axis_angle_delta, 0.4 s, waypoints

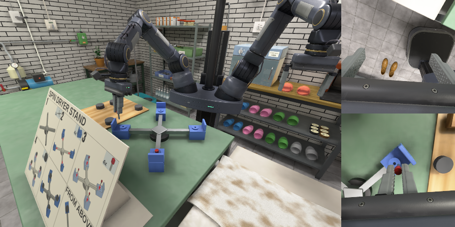R 600 -260 953, 17 -4 -98, -20 -98 0, 12. L 361 384 1067, 0 0 -100, 0 -100 0, 110. Base. Camera 1032 157 1250, -81 -34 -48, -39 92 2

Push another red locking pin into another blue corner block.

right position: -0.4 1.1 -2.6; rotation: 0.97 -0.10 0.21 0.3; gripper: 0.0
left position: 0.0 0.0 0.0; rotation: 0.15 -0.98 -0.12 0.1
base: 0.0 0.0 0.0
